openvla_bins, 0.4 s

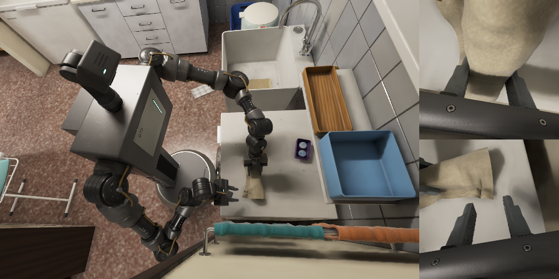R 121 259 910, 73 28 62, -2 92 -39, 38. L 234 174 1009, 11 78 62, 99 -5 -11, 44. Base. Camera 1042, -12 -39 -91

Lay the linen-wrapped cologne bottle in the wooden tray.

128 128 128 128 128 128 89 126 116 107 128 128 128 89 128 128 128
